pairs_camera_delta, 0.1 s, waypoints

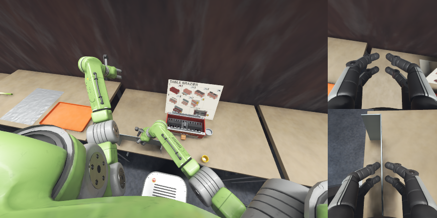R -166 203 761, -56 40 72, 17 -80 57, 9, tips 19 -12 147, 18 14 146, -18 14 146, -18 -13 147. L -317 -228 736, 3 -15 99, 100 3 -2, 13, tips 19 15 146, 18 -15 147, -18 -15 147, -18 15 146. Base. Camera 814, 0 -58 -81

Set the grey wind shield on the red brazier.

R: position x=+0 y=+2 z=+2 rotation rx=+0.0 ry=-0.1 rz=-0.5 grip=-9 thumb thumb_x=+0 thumb_y=+7 thumb_z=+0 index index_x=+0 index_y=-5 index_z=+0 middle middle_x=+0 middle_y=-5 middle_z=+0 ring ring_x=+0 ring_y=+6 ring_z=+0 | L: position x=+1 y=-1 z=-1 grip=-1 thumb thumb_x=+0 thumb_y=+0 thumb_z=+0 index index_x=+0 index_y=+0 index_z=+0 middle middle_x=+0 middle_y=+0 middle_z=+0 ring ring_x=+0 ring_y=-1 ring_z=+0 | base forward=+0 left=+0 turn_left=+0.0
